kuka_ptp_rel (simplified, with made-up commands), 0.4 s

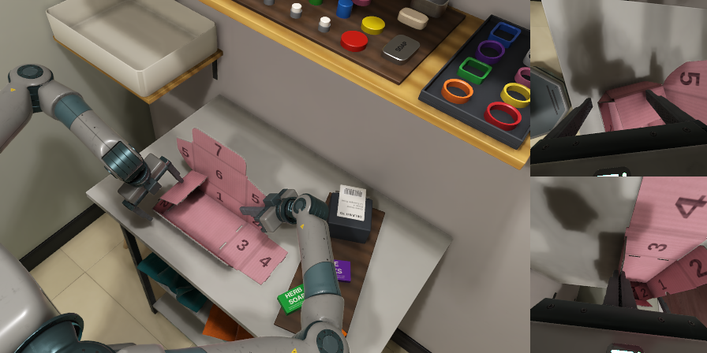R joints 63 37 -70 84 -71 61 -58, 661 -78 60, -2 75 -67, -100 -1 2, 3. L joints 82 34 -94 130 -121 90 7, 530 117 78, 35 1 -94, 94 1 35, 126. Torso joints 680. Base. Camera 88 -530 1142, 51 35 -78, 62 -78 6

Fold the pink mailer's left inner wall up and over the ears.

R: PTP_REL {A1 -0.02, A2 -0.09, A3 0.03, A4 -0.27, A5 0.10, A6 0.09, A7 -0.19}
R: GRIP(0.0)
L: PTP_REL {A1 0.43, A2 -1.91, A3 0.81, A4 -5.84, A5 4.38, A6 -2.22, A7 -6.73}
L: GRIP(77.6)
